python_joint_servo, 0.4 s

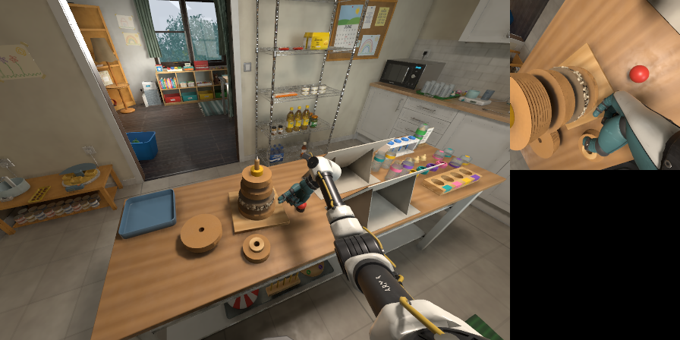R joints 38 30 66 61 -96 68, 557 -326 141, -2 93 -36, 43 -31 -85, 27, tips 15 16 125, 15 74 125, 6 43 74, -10 40 65, -21 39 59. Torso joints 389. Base. Head -20 36. Camera 82 -35 706, 75 -28 -60, -34 -94 0
arm.servo_j([0.671, 0.526, 1.152, 1.067, -1.679, 1.191])
arm.gripper.move(0.027)
arm.move_thumb(0.015, 0.016, 0.125)
arm.move_index(0.015, 0.074, 0.125)
arm.move_middle(0.006, 0.043, 0.074)
arm.move_ring(-0.010, 0.040, 0.065)
arm.move_little(-0.021, 0.039, 0.059)
torso.move(0.389)
base.move(0.000, 0.000, 0.000)
head.move(-0.350, 0.627)

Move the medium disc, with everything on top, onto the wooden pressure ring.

arm.servo_j([0.758, 0.531, 0.981, 1.122, -1.599, 1.570])
arm.gripper.move(0.022)
arm.move_thumb(0.015, 0.021, 0.124)
arm.move_index(0.015, 0.070, 0.125)
arm.move_middle(0.006, 0.044, 0.074)
arm.move_ring(-0.010, 0.040, 0.066)
arm.move_little(-0.021, 0.039, 0.060)
